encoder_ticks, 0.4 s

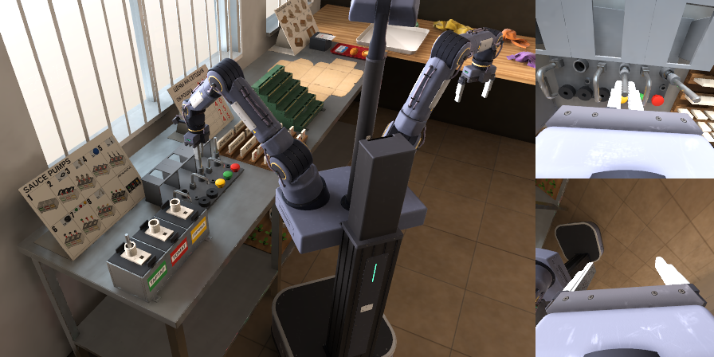R joints 42 -6 -20 87 -11 80 -62, 182 -567 377, 0 0 -100, 0 -100 0, 110. L joints 22 35 -10 89 -16 48 26, 456 445 133, 0 0 -100, 71 -70 0, 11. Torso joints 579. Base. Camera -1102 655 1232, 75 -24 -62, -30 -95 0
2524,1984,1821,3042,1919,2961,1346,110,2301,2443,1937,3059,1863,2591,2339,11,579,0,0,2048

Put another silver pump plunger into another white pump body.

2524,1984,1821,3042,1919,2961,1345,110,2293,2420,1938,3055,1866,2620,2337,0,579,0,0,2048
